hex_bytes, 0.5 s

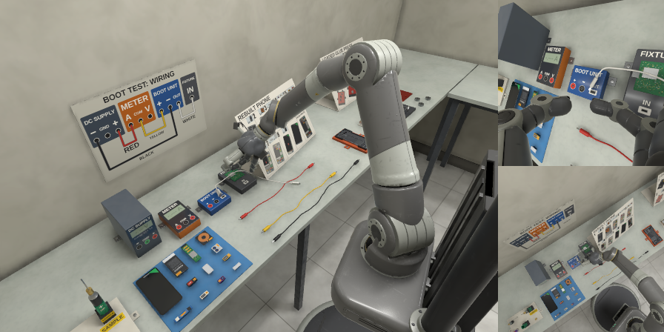R -117 749 897, -67 73 -13, 43 52 74, 23, tips 0 -25 158, 30 123 159, 0 22 160, -30 125 157. Base. Camera 1721, -4 63 77, 100 6 0

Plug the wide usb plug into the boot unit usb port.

87A7FE8C949233EB24D81800800800800800800800800800800800800800800800
